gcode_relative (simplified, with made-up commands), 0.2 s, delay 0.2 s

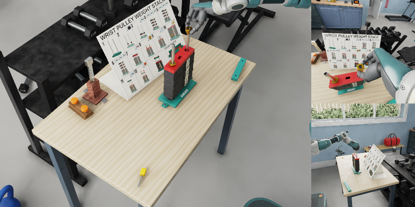R 644 -199 300, 24 43 -87, 87 -48 0, 12, tips 17 26 124, 16 62 125, 7 45 63, -10 43 56, -22 42 51. Base. Camera 112 784 1108, 38 -54 -75, -82 -58 0

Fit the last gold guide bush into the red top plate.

G91 G1 X-0.4 Y0.0 Z-29.1 A0.0 B0.0 C0.0 S0.0
